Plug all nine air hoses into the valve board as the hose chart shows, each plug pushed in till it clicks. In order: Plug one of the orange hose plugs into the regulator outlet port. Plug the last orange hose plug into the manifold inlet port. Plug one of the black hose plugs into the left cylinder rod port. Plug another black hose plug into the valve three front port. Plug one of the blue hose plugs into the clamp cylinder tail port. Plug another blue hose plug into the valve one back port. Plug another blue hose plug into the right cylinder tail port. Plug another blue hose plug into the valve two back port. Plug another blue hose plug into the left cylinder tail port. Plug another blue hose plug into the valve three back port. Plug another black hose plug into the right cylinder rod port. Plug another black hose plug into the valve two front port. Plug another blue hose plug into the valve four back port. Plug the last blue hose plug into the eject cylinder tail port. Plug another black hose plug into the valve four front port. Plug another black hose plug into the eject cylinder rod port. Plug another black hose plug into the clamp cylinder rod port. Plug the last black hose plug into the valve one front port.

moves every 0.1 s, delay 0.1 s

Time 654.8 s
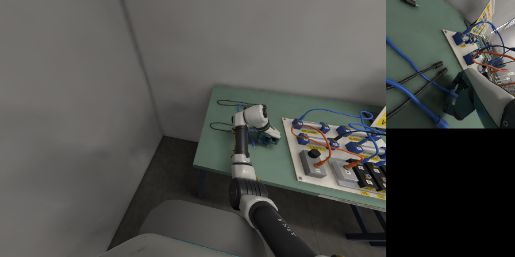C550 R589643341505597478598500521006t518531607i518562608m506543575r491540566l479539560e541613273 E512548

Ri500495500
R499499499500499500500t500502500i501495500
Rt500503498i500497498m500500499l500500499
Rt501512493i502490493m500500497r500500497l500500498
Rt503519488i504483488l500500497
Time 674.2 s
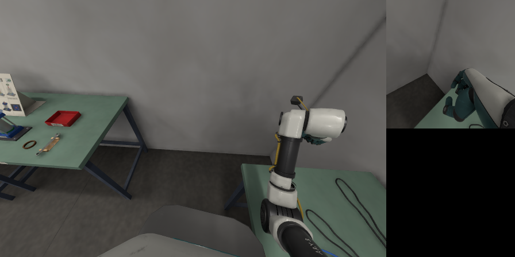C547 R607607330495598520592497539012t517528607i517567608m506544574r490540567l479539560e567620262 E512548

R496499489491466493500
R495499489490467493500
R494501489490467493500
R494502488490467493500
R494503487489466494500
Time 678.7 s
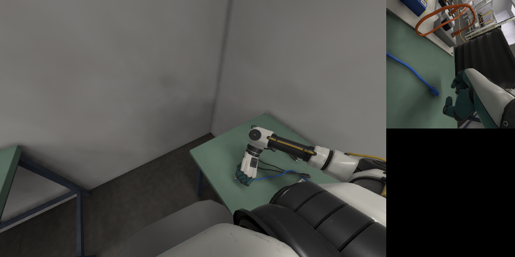C548 R547657315459591498505500400012t517528607i517567608m506544574r490540567l479539560e607579284 E472548

E341502
E354502
E374501
E400501
E430501
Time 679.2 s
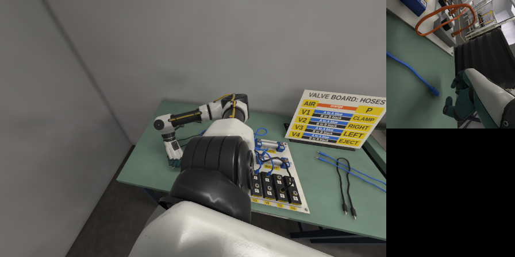C548 R469656322474591469576500435012t517528607i517567608m506544574r490540567l479539560e532579344 E426549

hold
hold
hold
hold
hold
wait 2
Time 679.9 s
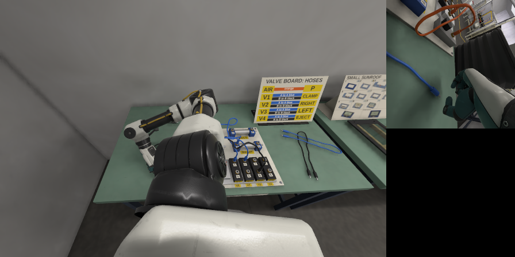C549 R452656314480591465587500450012t517528607i517567608m506544574r490540567l479539560e510579348 E415549

R501507503
R502515507
R503518509
R503517509499501500500
R502514505
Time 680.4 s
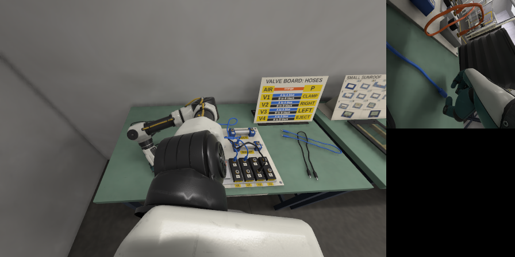C549 R453663318480591464587500450012t517528607i517567608m506544574r490540567l479539560e511586345 E415549

R500511501
R499507499
R499504499
hold
hold
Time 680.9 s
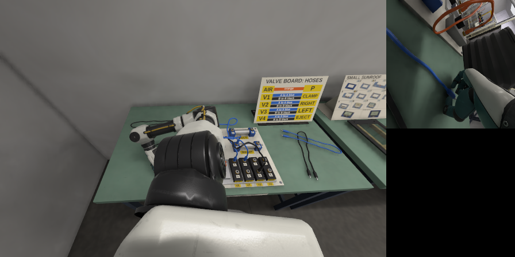C549 R453668319479591464586499449012t517528607i517567608m506544574r490540567l479539560e512593341 E415549

R500499499
hold
hold
hold
R499499499
R498499499
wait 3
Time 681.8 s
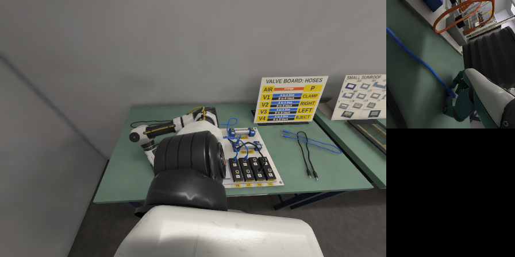C549 R453668319479591464586499449012t517528607i517567608m506544574r490540567l479539560e512594340 E415549

R500501500t500505500i500495500
R500502500
R500501499i501495500
Ri501495500
hold
Rt500501500i500496501
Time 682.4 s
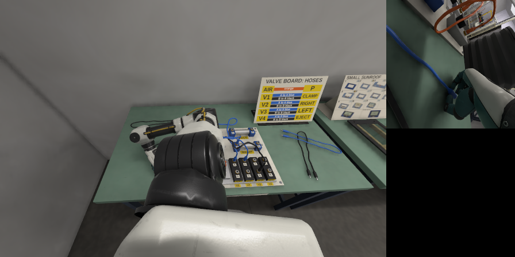C549 R453669319479591464586499449004t517533607i518561607m506544574r490540567l479539560e512595340 E415549

Rt501501498i500497499r500500499
Rt502510494i502490494m500500497r500500497l500500498
Rt503518489i504483489
Rt502518490m500500497r500500497l501500497
Rt502518490i504483489m500500497r500500497
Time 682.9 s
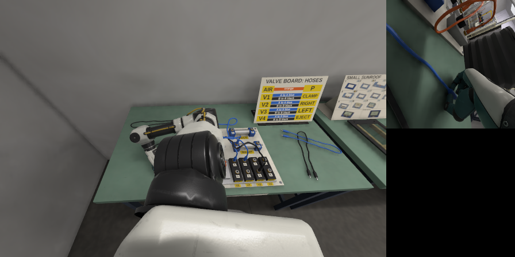C549 R453669319479591464586499449002t518534605i519558607m507544572r490540564l479539558e512595340 E415549

Rt501513493i503487492m500500497r500500497l501501497
Rt500507497i501492496m500500499r500500499l500500499
Rt500501500i500499500m500500502r500500502l500500501
Rt500498500i500502500r500500502
Rt500496501i499504500
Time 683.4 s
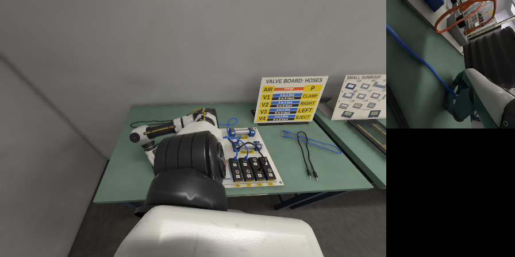C549 R453669319479591464586499449001t518535605i518558607m507544570r490540562l479539556e512595340 E415549

Rt500493500i499507500m500500501r500500501l500500501
Rt500493501i499507501m500500502r500500502l500500502
Rt499493501i499507501
Rt499498501m500500502l500500502
Rr500501501
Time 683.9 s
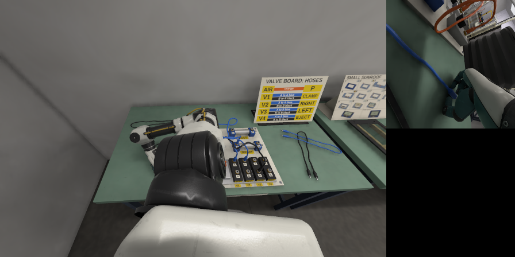C549 R453669319479591464586499449014t518526606i517566607m507544573r490540565l479539558e512595340 E415549

Rt500503499i500498499
Rt501511496i502489496m500500498r500501498l500500498
Rt502518493i503483492m500500497r500500497
Rt502516494i503485494m500500497l501500497
Rt500493502i499507504m500500502r499500502l500500502
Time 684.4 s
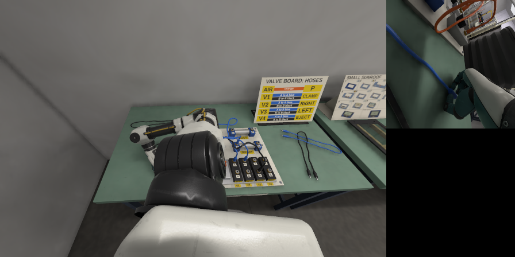C549 R453669319479591464586499449003t518534604i519560604m507544571r491540563l479539558e512595340 E415549

Rt499491503i498509505m500500502l500500502
Rt499490503i497510504m500500503r500500502
Rt500497501i499505502r500500501
Rt500495500i499509501
R500495501501500501500t499491501i498512500
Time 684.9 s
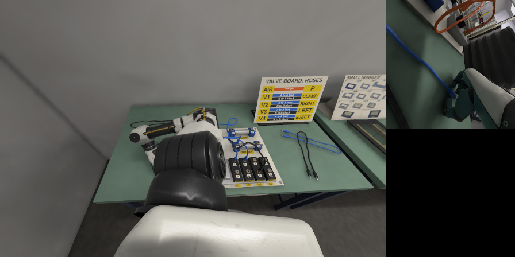C549 R453669319479591464586499449015t517526607i517567608m507543574r490540566l479539559e512595340 E415549

R501489503501499501500t499493500i498512500
R500483503501499501500t499498499i499503499
R500478501500499502500i500497499
R499472501499502498500t500501500
R499466503497507492500i500497500
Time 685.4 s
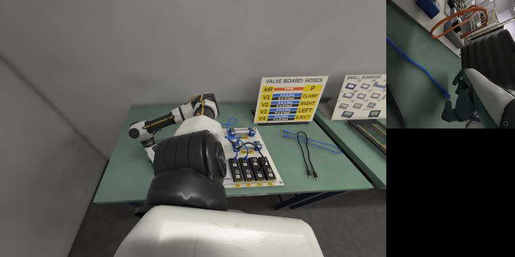C549 R453661320478591465587502450026t516519606i516576607m507543574r490540566l478539559e511583346 E415549

R499464510495513485500
R499464519495518479500
R499465526498521476500
R499467531502521476500
R500471535506521476500
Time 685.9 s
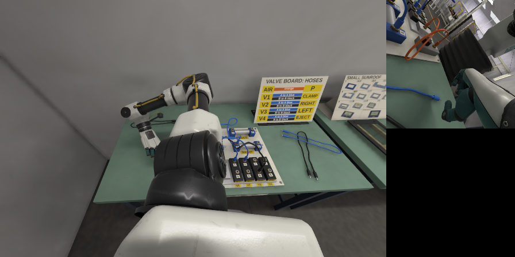C549 R453643330498593464564474428025t516519607i516574607m507543574r490540566l478539559e504566352 E415549

R502477536509521477500
R504485536512521479500
R506491536514521480500
R509495536515521480500
R511499535516521481500
